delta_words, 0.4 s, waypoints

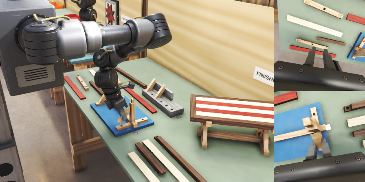R -54 636 993, 30 94 17, 49 0 -87, 15. L -259 506 1471, 1 100 0, 51 0 -86, 24. Base. Camera 714, 0 46 89, 100 -1 0

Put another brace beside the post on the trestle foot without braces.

R right 4 down 9 away 3 close 14 L right 0 B500500500
